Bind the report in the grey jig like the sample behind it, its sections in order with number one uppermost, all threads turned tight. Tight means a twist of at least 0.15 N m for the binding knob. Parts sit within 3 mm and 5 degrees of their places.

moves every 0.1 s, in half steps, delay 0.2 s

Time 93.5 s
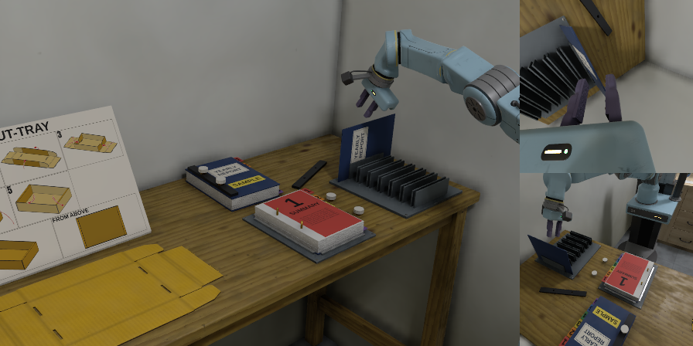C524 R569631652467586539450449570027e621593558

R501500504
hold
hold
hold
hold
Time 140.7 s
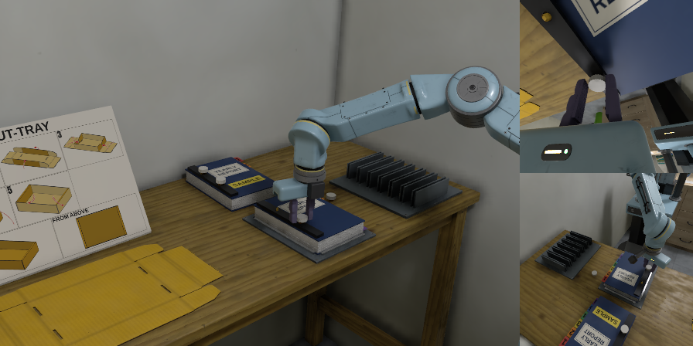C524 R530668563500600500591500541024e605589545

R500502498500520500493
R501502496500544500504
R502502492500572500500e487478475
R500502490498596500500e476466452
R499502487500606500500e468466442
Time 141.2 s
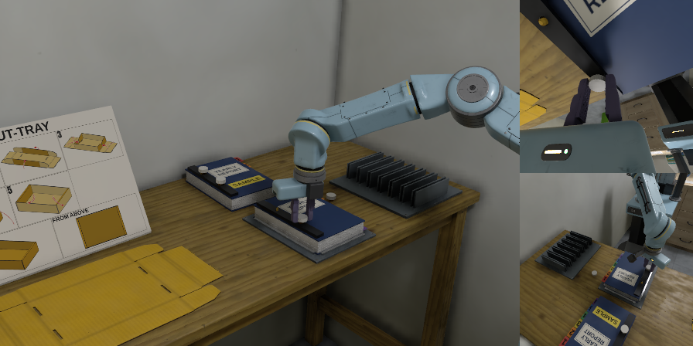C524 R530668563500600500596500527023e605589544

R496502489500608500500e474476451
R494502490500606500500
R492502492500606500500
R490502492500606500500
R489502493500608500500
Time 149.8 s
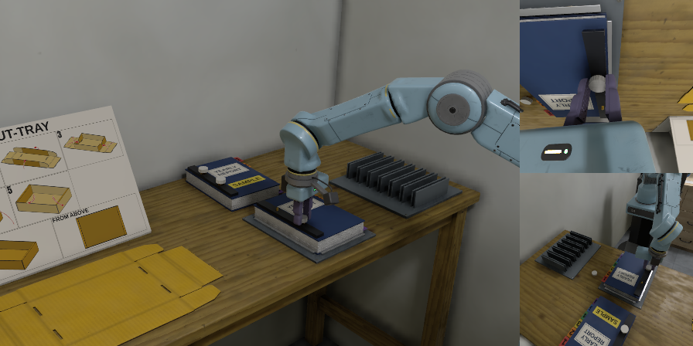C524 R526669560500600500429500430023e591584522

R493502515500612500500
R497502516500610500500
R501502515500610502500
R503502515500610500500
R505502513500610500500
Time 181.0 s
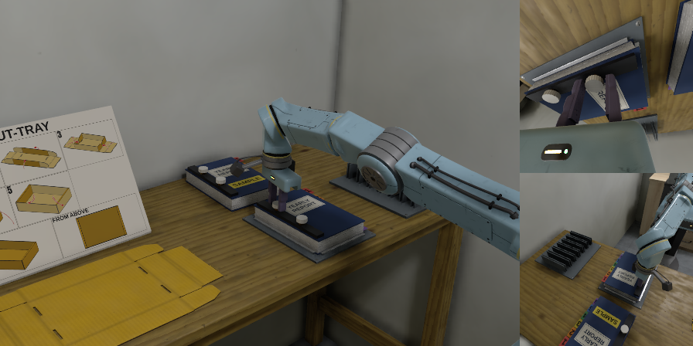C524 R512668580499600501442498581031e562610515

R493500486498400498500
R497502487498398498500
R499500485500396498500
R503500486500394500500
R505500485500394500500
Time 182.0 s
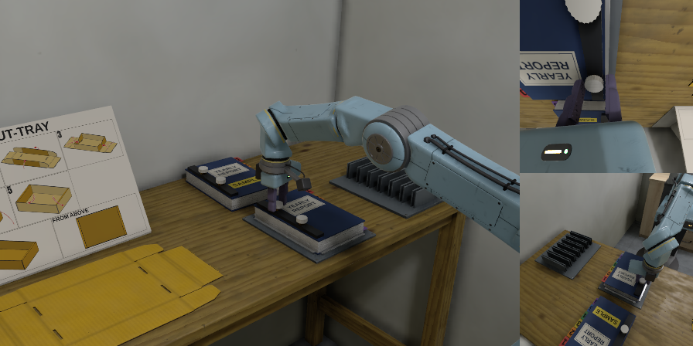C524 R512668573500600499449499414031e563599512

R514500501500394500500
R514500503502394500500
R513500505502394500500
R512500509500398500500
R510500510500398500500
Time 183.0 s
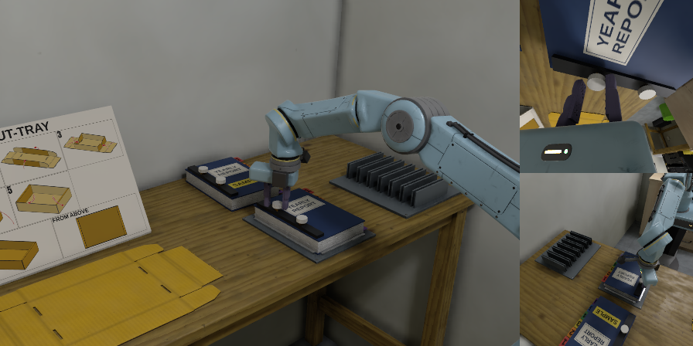C524 R517668576500600500596500473031e572595518

R500500502500500500493
R498500500500514500500
R498500498500536500500
R497500495500562500500
R495500493500586500500
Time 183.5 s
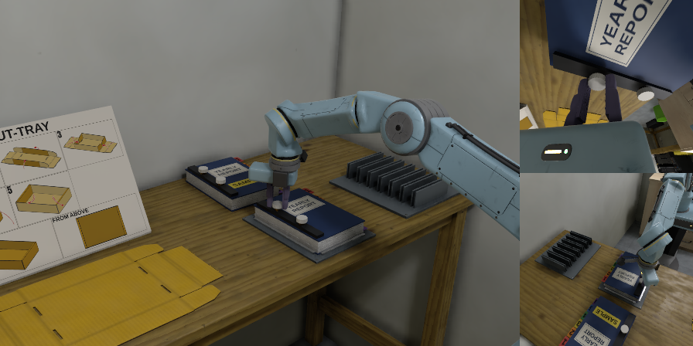C524 R517668576500600500597500474023e572595519

R493500492500600500500
R492500492500604500500
R491500494500604500500
R491500496500606500500
R490502498500608500500
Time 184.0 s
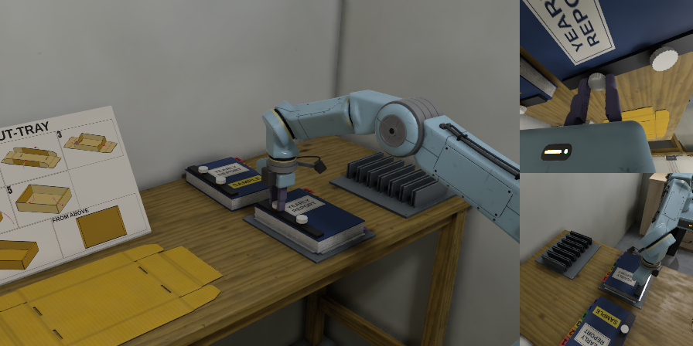C524 R515668574500600500541500409023e569594516

R490500500498608500500
R489500502498608500500
R489502504500608500500
R490502506500608500500
R492500508498610502500
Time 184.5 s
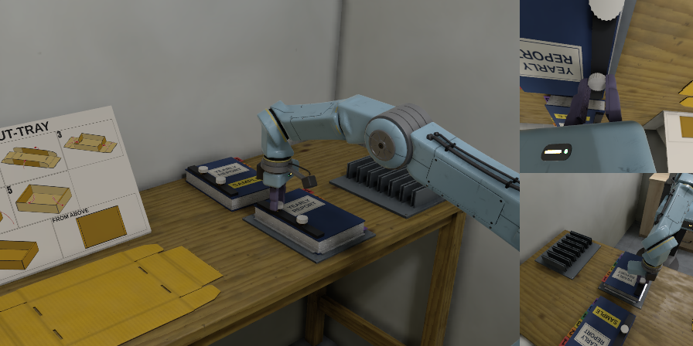C524 R513668575500600500444500417023e564598513

R494500509500610502500
R494500509500606500500
R496500509498604500500
R498500510500604502500
R500500510500604502500
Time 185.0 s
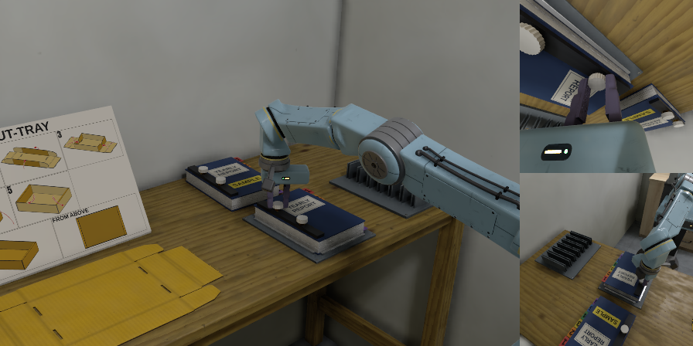C524 R512668577501600500400501504023e562605513

R502500509500604502500
R502500509500602502500
R505500507500604502500
R505500505500604502500
R505500503500602500500
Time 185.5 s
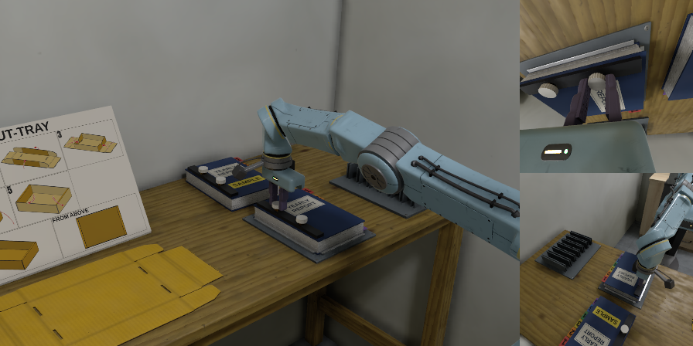C524 R513668580500600500447500585023e562610515

R506500501500604500500
R506500499502604502500
R504500499502584502500e484484482
R502500500500556500500
R502500500500540500500
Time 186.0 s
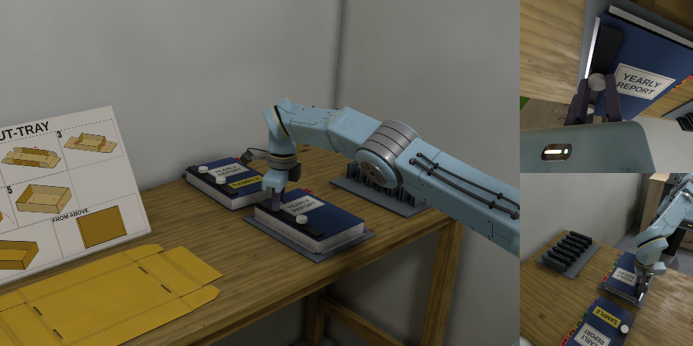C524 R516668580500600500532500595023e561606513

R500500500502536500500
R500500500502536500500
R500500500502536500500
R502500500500538500500
R502500500500546500500
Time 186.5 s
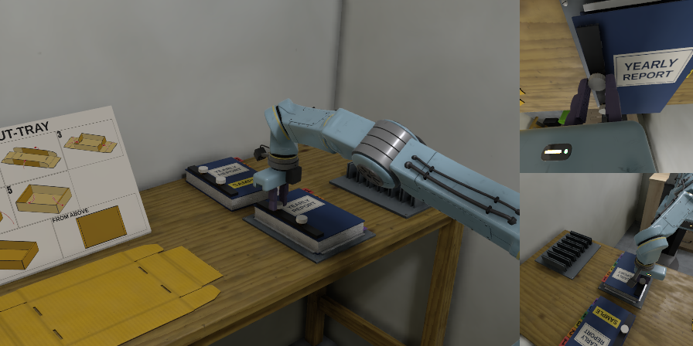C524 R517668579500600500568500573023e558605510

R502500500502544500500
R500500500502526500500
hold
hold
R503500505500498500510
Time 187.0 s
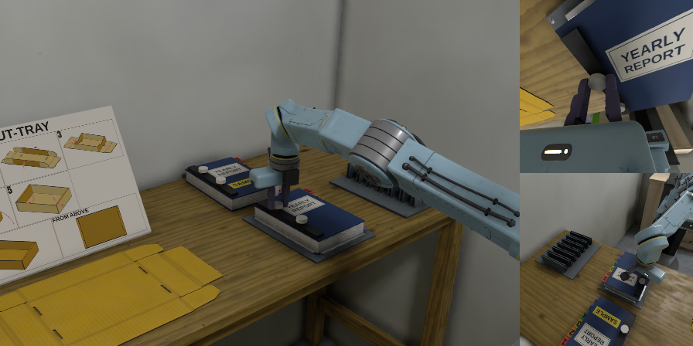C524 R517668578500600500589500545023e557604508

R505500507500494500508
R504500509502476500500
R498502508502452500500
R492500508500422500500
R490500508500402500500
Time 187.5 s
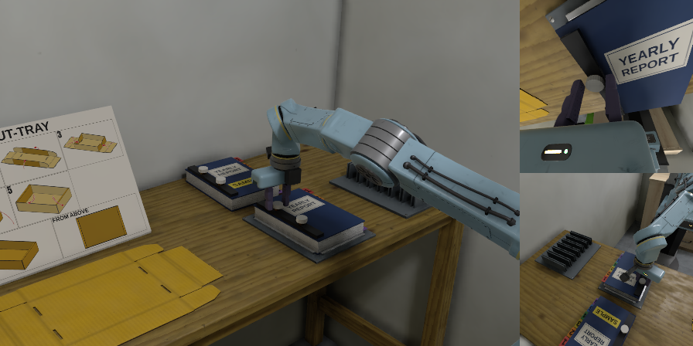C524 R518668579500600500586500552033e558604509

R490500508500396500500
R487500505500396500500
R487502503502396500500
R486500499504394501500
R485496495504392501500
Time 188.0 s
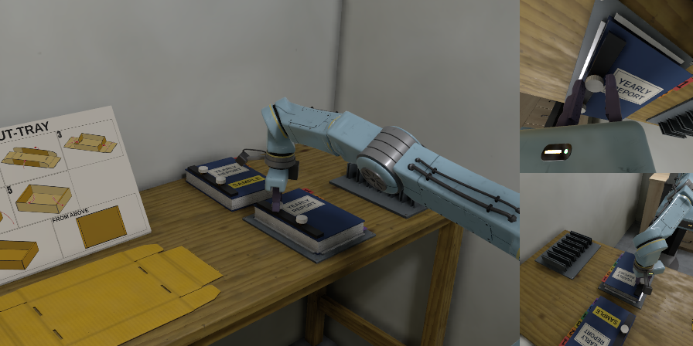C524 R515668581500600500516500599031e562610514

R487500493502394500500
R488500491500396500500
R490500488500396498500
R493502486500398498500
R495500485500396498500
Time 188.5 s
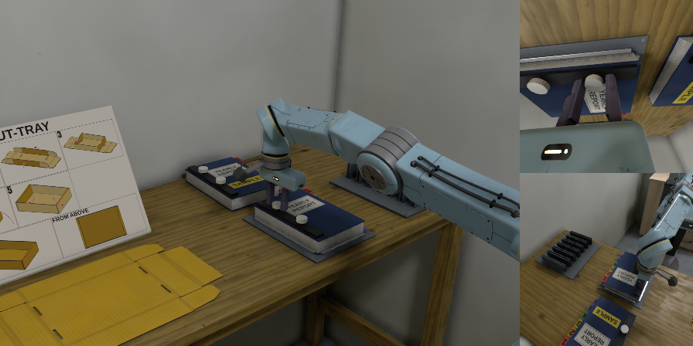C524 R511668579498600501420498559031e562610515

R499500487498396498500
R501500486500394498500
R505502485500392498500
R507498485500392500500
R508500490500394500500
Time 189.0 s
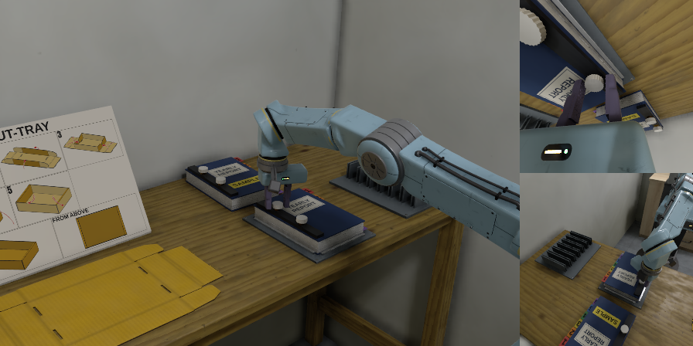C524 R511669576500600500406500465031e561606513

R512500492502394500500
R514500493502392500500
R515498495500390500500
R513500499500392500500
R514500503500392500500
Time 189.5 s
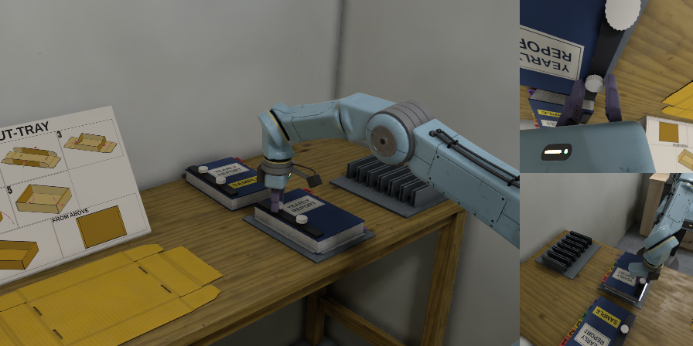C524 R514668573500600500480500402031e564596513

R513500505500394500500
R513500507502396500500
R510500508502398500500
R508498510500402500500
R502500511500422500500
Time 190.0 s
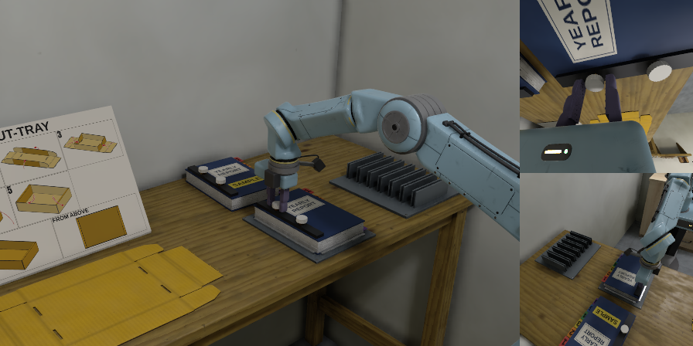C524 R517668574500600500565500424031e570593516

R498500510500444500488
R497500505500470500500
hold
hold
R500502500500508500500
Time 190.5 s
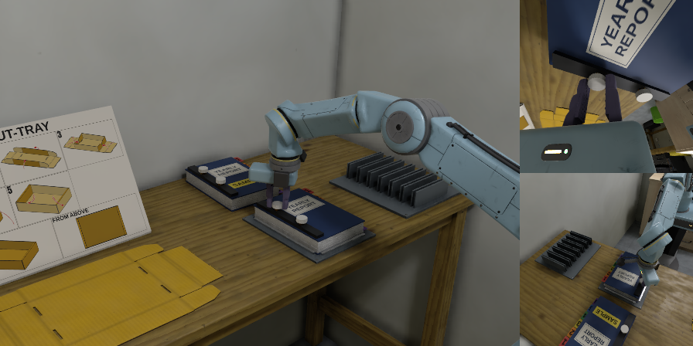C524 R517668576500600500598500478024e572595519

R498502498500530500493
R497502495500554500500
R495502493500578500504
R493502492500596500500
R492502492500602500500
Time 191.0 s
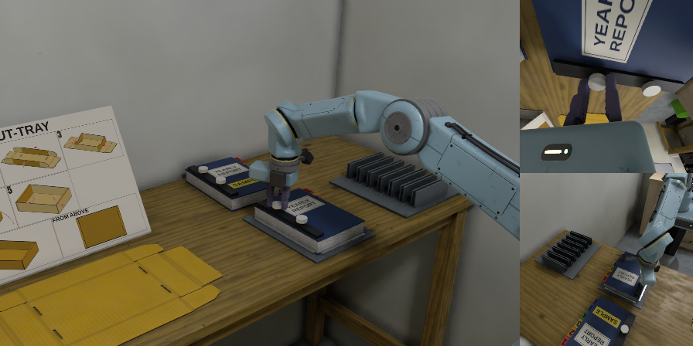C524 R517668575500600500587500451024e571595518

R491502494500604500500
R491502496500604500500
R488502497500608500500
R488502499498610500500
R489502502498610502500
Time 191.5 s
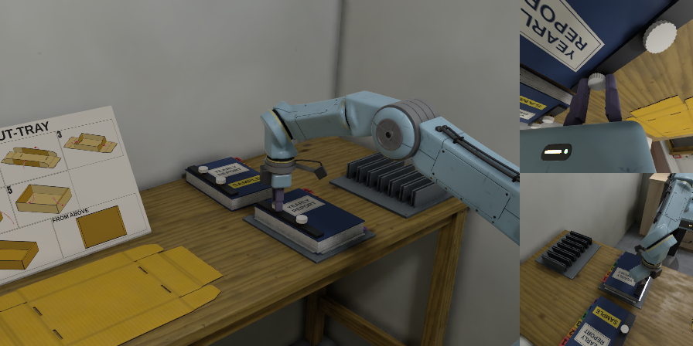C524 R515668574500600500519500402024e567595514

R491502504500608502500
R490502506498608500500
R492502507498608500500
R494502509500608500500
R496502509500608500500
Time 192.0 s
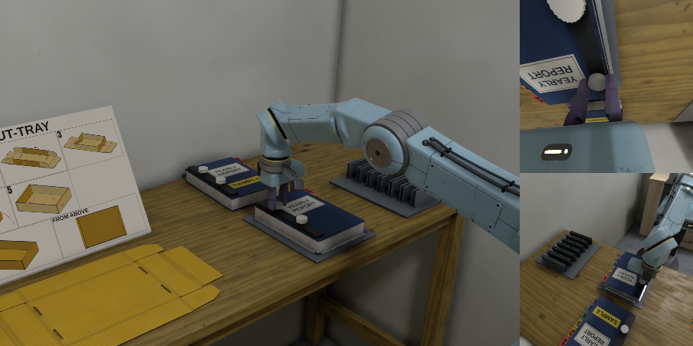C524 R512668575500600500419500441024e563601513

R498502510498606502500
R500502510500604502500
R502502511500604502500
R502502509500604502500
R504502509500604502500
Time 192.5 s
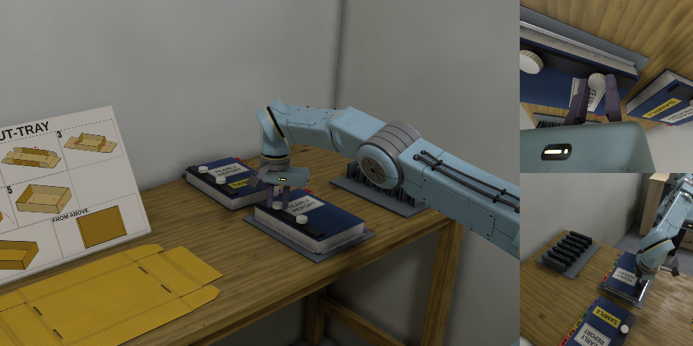C524 R512668578500600500407500536024e562607514

R505502507500604500500
R507502506500602500500
R507502504500602502500
R508502502500604502500
R508502500500604502500
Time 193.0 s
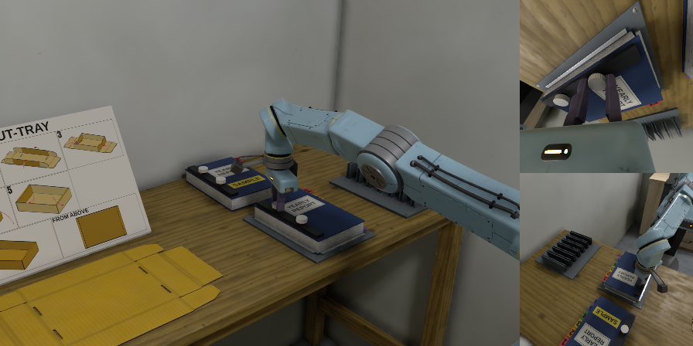C524 R514668580501600500478500597024e562609514

R509502498500604500500
R507502495500608500500e482492482
R505502495500600500500
R503502497500580500500
R502502498500554500500
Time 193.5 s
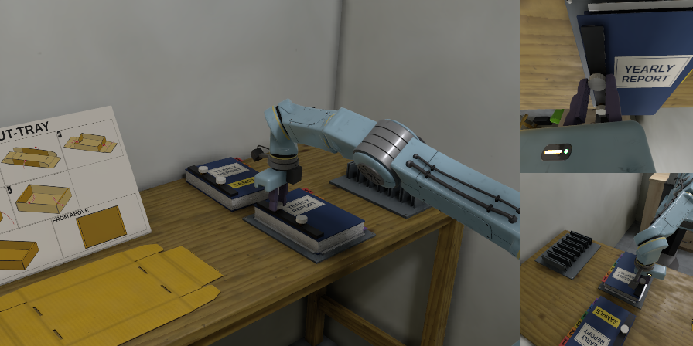C524 R517668579500600500569500572024e559605510

R500502500500526500500
hold
hold
R501502504502500500510
R505502505502496500507
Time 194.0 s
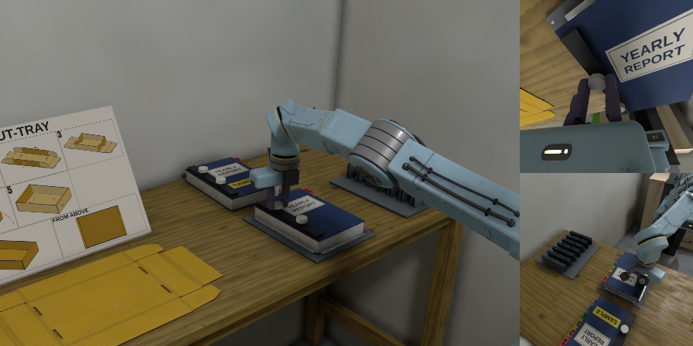C524 R517668578500600500589500545024e557605508

R503502507500476500500
R498498508500450500500
R494498509500422500500
R490500508500402500500
R488502508500396500500
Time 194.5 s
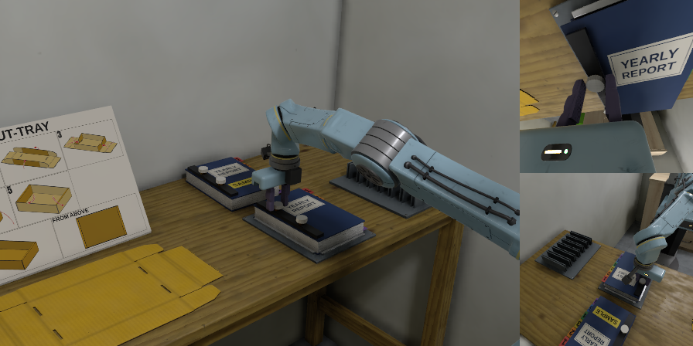C524 R517668579500600500579500561031e558605509

R487500505502396500500
R485498503502394500500
R486500499504394501500
R486502497502394500500
R486498491502394500500
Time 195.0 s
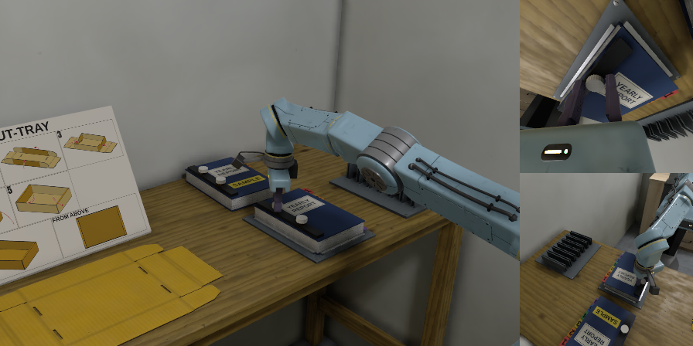C524 R514668581500600501495499600031e562610514

R490502492502396498500
R490498488500396498500
R493500486498396498500
R497502487498398498500
R499500485500398498500
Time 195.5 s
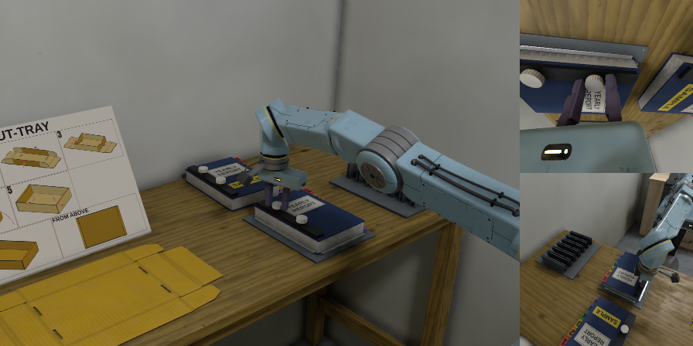C524 R511668579499600501414498551031e562610514

R501500486500394498500
R503500486500392500500
R507500487500392500500
R511498488502392500500
R512498490502392500500
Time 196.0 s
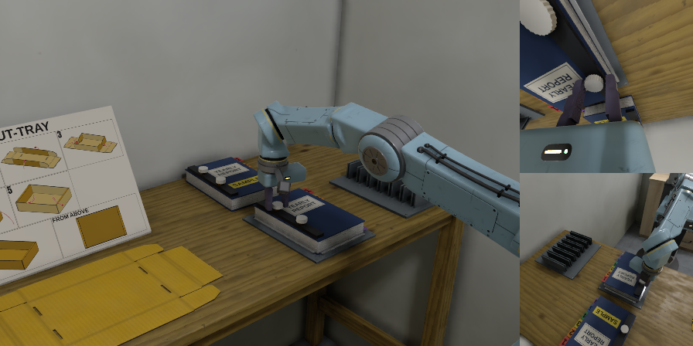C524 R511669575500600500410500456031e562604513

R514500493500392500500
R513502497500392500500
R515500499502392500500
R514498501502394500500
R513498505500396500500
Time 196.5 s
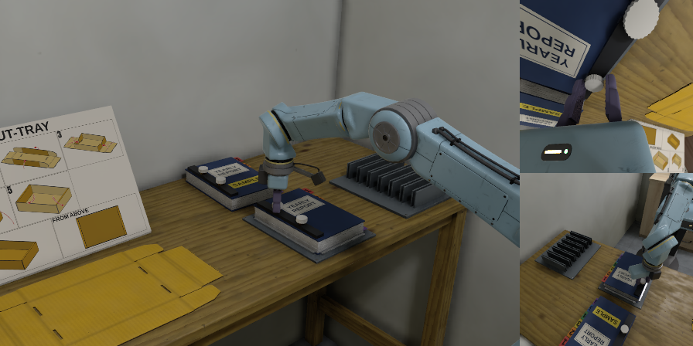C524 R514669573500600500501500400031e566595513

R512500509500396500500
R510502510500396500500
R506500510500402500500
R504500511500420500500
R498500508502444500489
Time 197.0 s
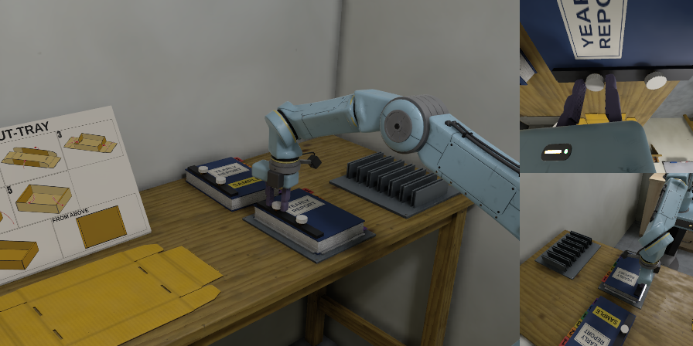C524 R517669575500600500584500445031e571593517

R497502505500472500500
R498500502
R500500502500500500492
hold
hold
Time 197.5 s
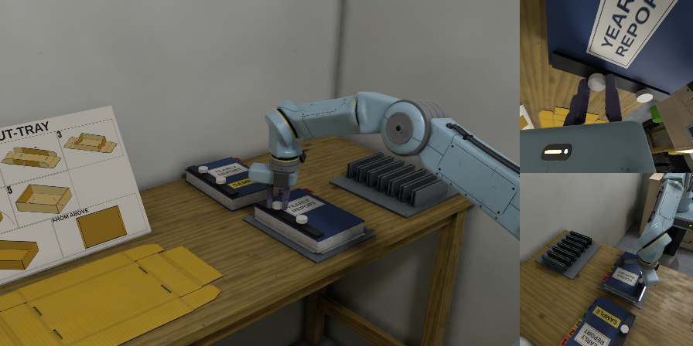C524 R517668576500600500598500478024e572596519

R500500500500508500504
R498500498500530500500
R497500495500554500500
R495500493500578500500
R493500492500596500500
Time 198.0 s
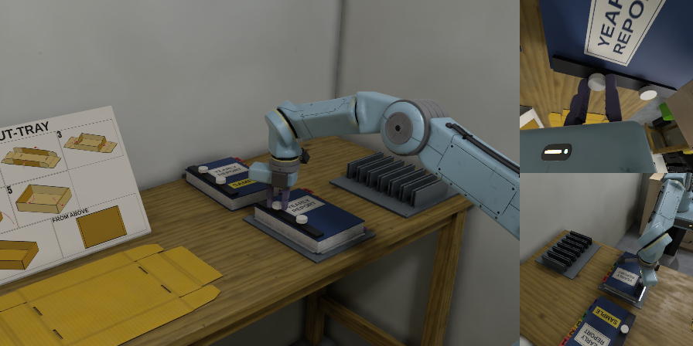C524 R517668576500600500593500463024e572596519

R493500492500602500500e478494481
R491500494500604500500e480498481
R491500496500606498500e479508485
R490500498500606500500
R490500500498608500500
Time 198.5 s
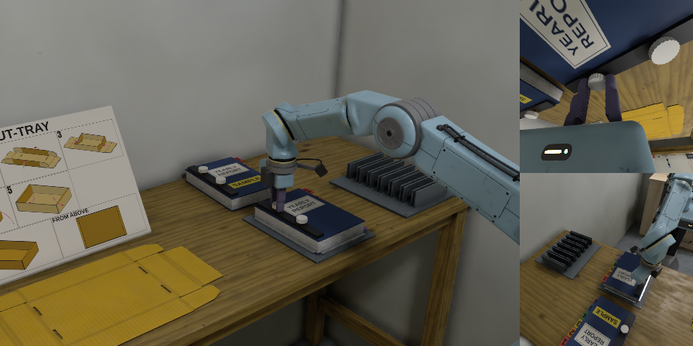C524 R515668574499600500528500404024e568594515

R489500502498610500500
R489500504498608500500
R490500506498606500500
R492500508500608500500
R494500509500608500500
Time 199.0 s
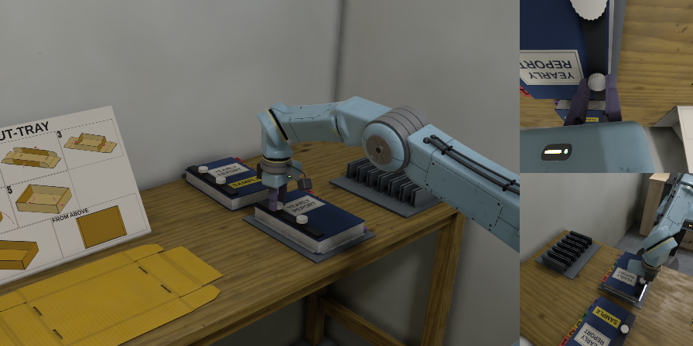C524 R512668575500600500433500426024e563599512

R496500509500608500500
R496500509500606500500
R498500510500604500500
R500500510500604502500
R502500509500604502500
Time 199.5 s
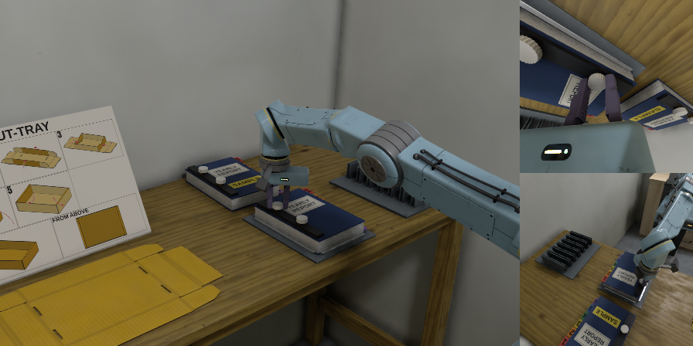C524 R512669578500600500402500517024e561606513

R504500509500604502500
R505500507500604502500
R505500505500604502500
R507500504500604502500
R508500502500604500500
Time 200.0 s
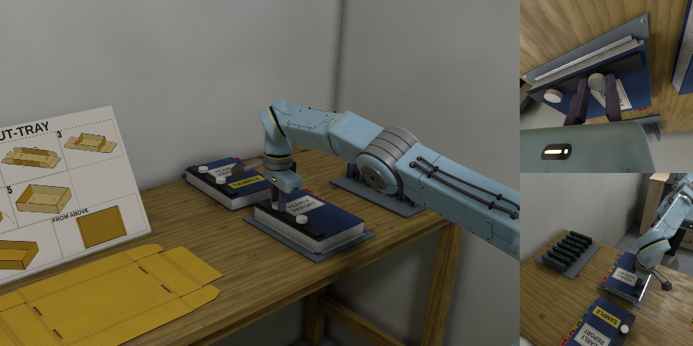C524 R513669580500600500451500587024e562610514

R506500499500602500500
R507500497500604502500
R507500497500608502500
R505500495500600500500
R505500497500582500500
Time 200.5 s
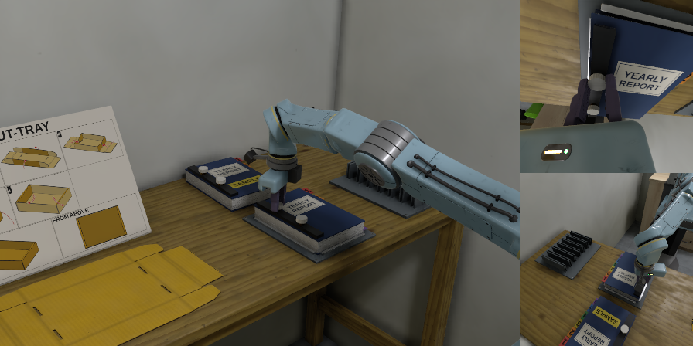C524 R516669579500600500544500590024e560606511

R503500497502556500500
R500500500502528500500
hold
R500500502500500500500
hold
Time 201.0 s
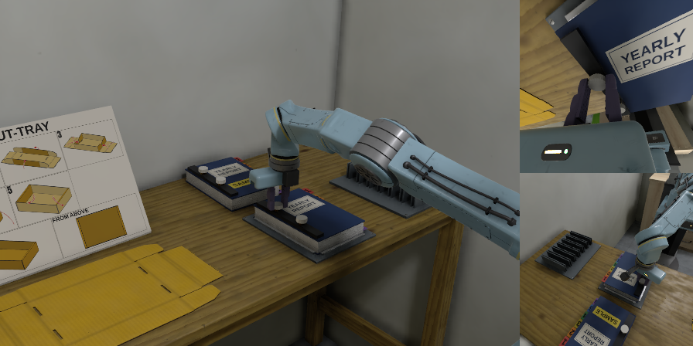C524 R517669578500600500589500545023e557604508

hold
R503500505500498500510
R505500505500494500508
R505500507500476500500
R499500506500452500500
R494502509500424500500
R490502510500402500500
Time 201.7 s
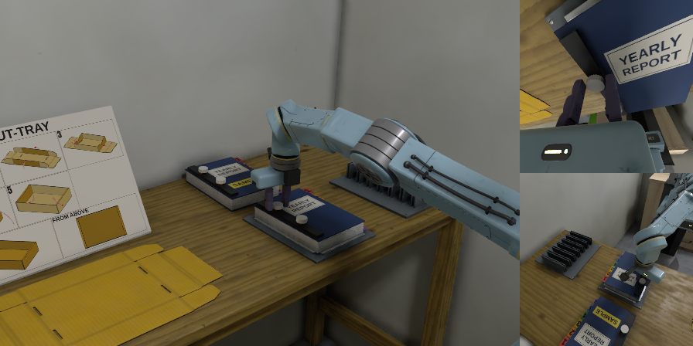C524 R518669579500600500588500548031e558604509

R488500508502394500500
R487498505502396500500
R485498501502396500500
R485502501502394500500
R487500495502392500500
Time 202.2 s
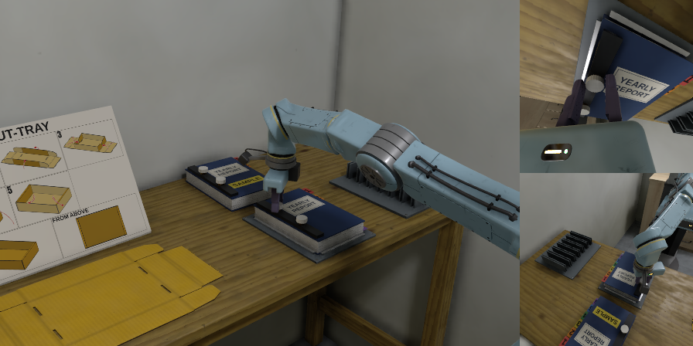C524 R515668581500600501516499599031e561609514

R487500493502396500500
R488498489502396500500
R490500490500396498500
R493500486501396496500
R497502487500398498500
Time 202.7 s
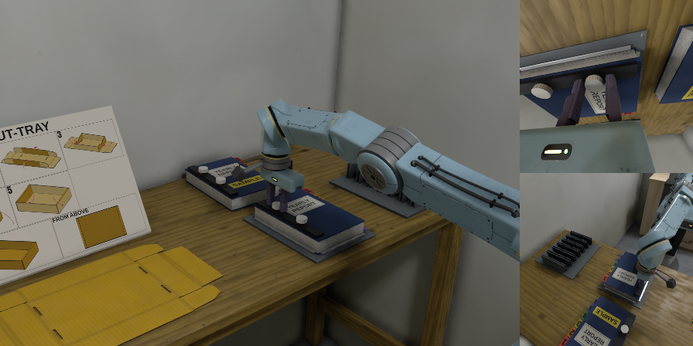C524 R512668580498600501433498574031e562610514

R499500485498396498500
R501500486500396498500
R505502487500394500500
R507498485500392500500
R511500488500392500500e504466493
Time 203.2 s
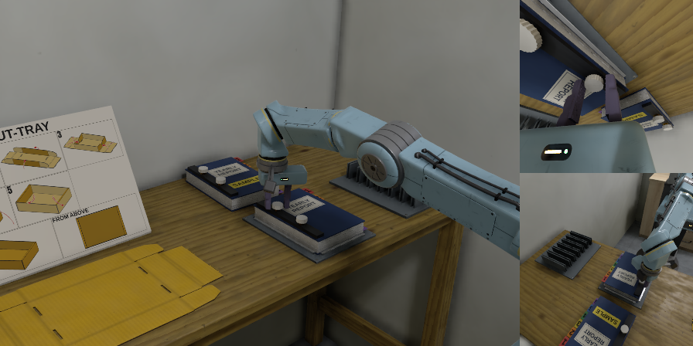C524 R510669576500600500403500475031e562605513

R510498490502392500500
R512500494502392500500
R515500497500392500500
R515500499500392500500
R514498501502394500500
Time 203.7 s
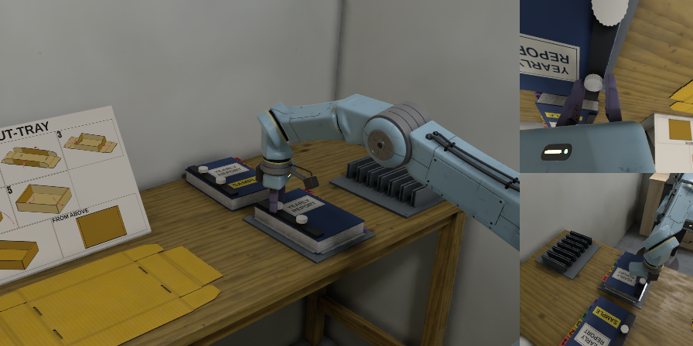C524 R513669573500600500461500408031e564596512

R513500505502396500500
R513500507500396500500
R510500510500396500500
R508500512500402500500
R502500511500420500500
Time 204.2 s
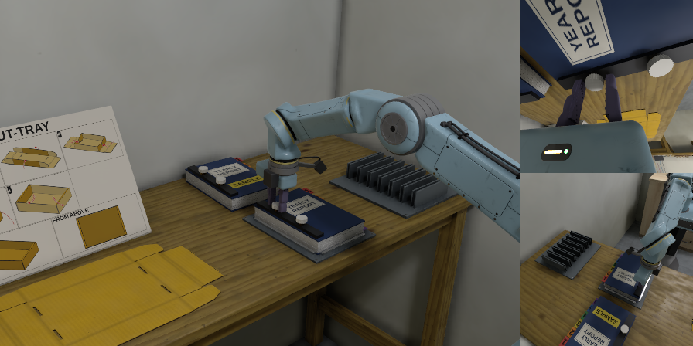C524 R517669574500600500557500418031e569593516

R498500508500444500488
R497500503500470500500
hold
R500500502
hold
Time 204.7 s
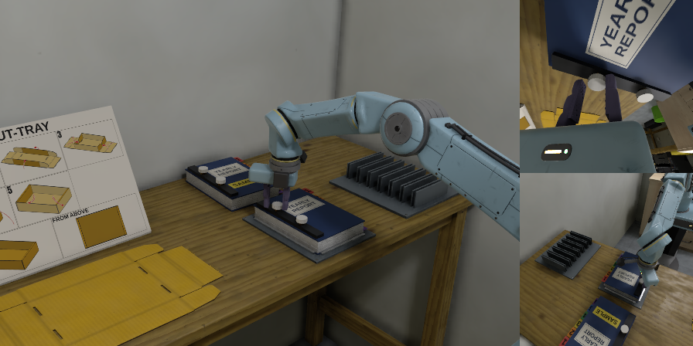C524 R517669576500600500597500477031e571596518

hold
R500500502500500500493
hold
R500500500502508500500
R498500498502530500500
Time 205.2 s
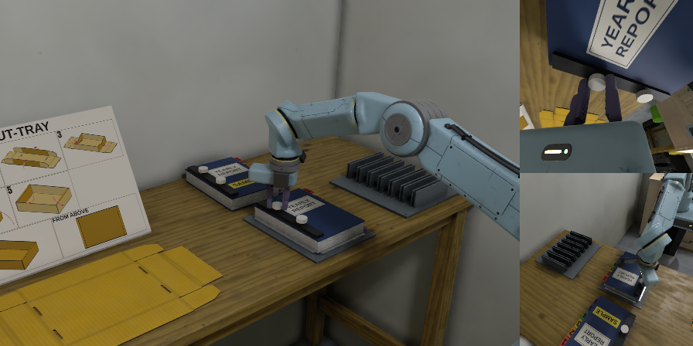C524 R517669576500600500597500478024e571596518

R497500495500554500500
R495500493500578500500
R493500492500596500500
R492500492500602500500
R491500494500604500500
